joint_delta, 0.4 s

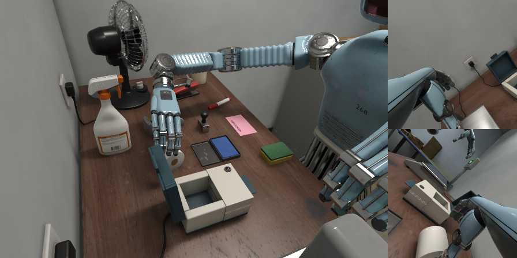R joints 68 55 -37 65 122 -68 -76, 667 -132 105, 16 18 -97, 14 97 21, 102, tips 16 29 126, 25 148 127, 6 148 127, -12 149 122, -28 152 106. L joints 64 86 1 116 79 -98 41, 530 292 354, 0 0 -100, -100 0 0, 108, tips 16 -23 126, 25 -155 127, 6 -155 127, -11 -156 122, -28 -156 103. Torso joints 231. Camera 815 378 572, -32 -72 -62, -93 37 5

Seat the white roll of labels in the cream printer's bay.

R546481483467467419305501t500500500i500500500m500500500r500500500l500500500 L498499500500499501500500 T501
